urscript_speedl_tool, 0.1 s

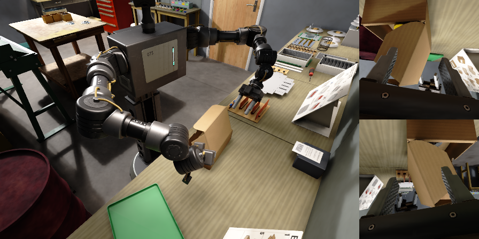R 90 603 478, 34 67 66, -93 13 34, 67. L 296 599 745, -54 67 -51, 59 -13 -80, 66. Base. Camera 776, -1 66 75, 100 1 0

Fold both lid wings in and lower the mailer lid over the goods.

speedl(in_tool([-0.032, 0.055, 0.040, -0.07, -0.02, -0.05]), a=5) # right
rq_move(99) # right
speedl(in_tool([-0.046, -0.087, 0.068, -0.03, 0.01, -0.04]), a=5) # left
rq_move(102) # left
set_base([0.000, 0.000, 0.00])
